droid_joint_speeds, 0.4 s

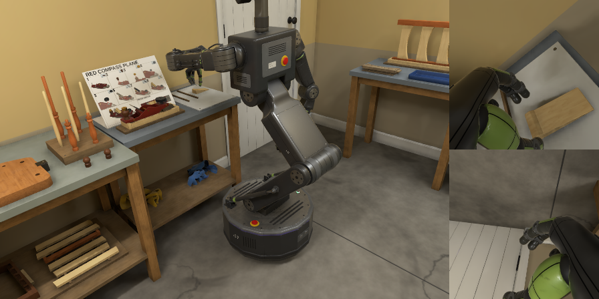R joints -11 26 -69 51 -69 -63 -12, 182 -362 434, 81 -59 4, 15 14 -98, 70, tips 15 5 124, 24 89 125, 6 90 126, -10 40 66, -22 39 60. L joints 82 9 -92 77 48 -73 74, 583 -30 829, -1 1 -100, -100 1 1, 58, tips 15 -11 124, 24 -84 125, 6 -84 125, -10 -40 66, -22 -39 59. Torso joints 341. Base. Camera -1033 1173 1443, 67 -57 -48, -68 -73 -7

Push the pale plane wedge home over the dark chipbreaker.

[0.00, 0.00, 0.00, 0.00, 0.00, 0.00, 0.00, 0.28, 0.000, 0.000, 0.000, 0.000, 0.000, 0.000, 0.000, 0.000, 0.000, 0.000, 0.000, 0.000, 0.000, 0.000, 0.000, -0.07, -0.04, -0.02, -0.08, -0.06, 0.06, 0.01, 0.40, 0.000, 0.000, 0.000, 0.000, 0.000, 0.000, 0.000, 0.000, 0.000, 0.000, 0.000, 0.000, 0.000, 0.000, 0.000, 0.000, 0.000, 0.000, 0.000]
